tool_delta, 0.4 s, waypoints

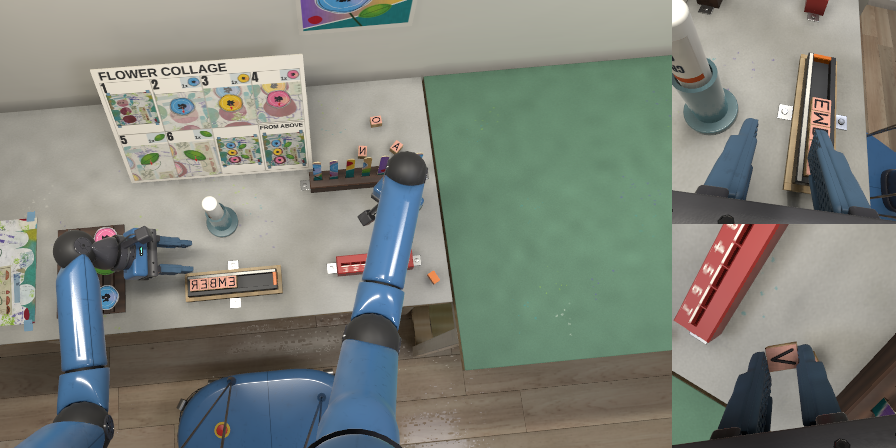R 122 1304 345, -3 99 -11, -77 4 63, 25. L -312 1270 248, 73 68 8, 11 0 -99, 44. Base. Camera 1383, 0 97 24, 100 0 0

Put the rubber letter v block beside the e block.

R617590504486514539489 L497496494500499500500 B500500500
